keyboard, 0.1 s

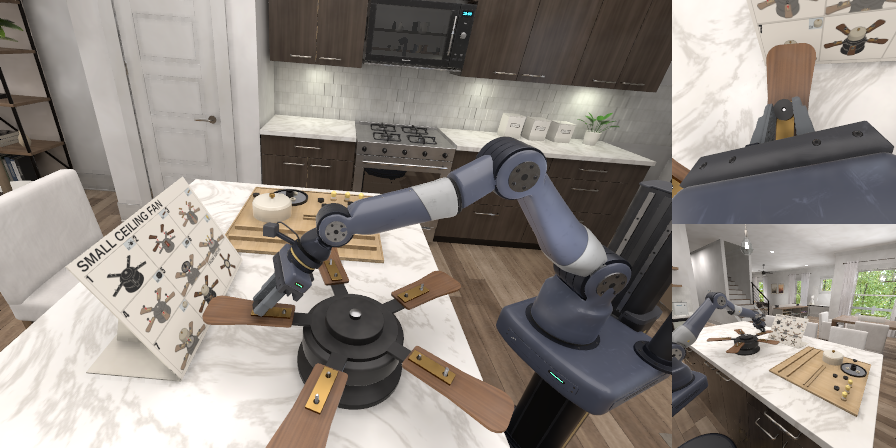R -118 472 518, -62 77 -16, -25 0 97, 26. Base. Camera 614, 3 47 88, 100 -7 0

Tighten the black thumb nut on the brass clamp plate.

> s1 e7 x10
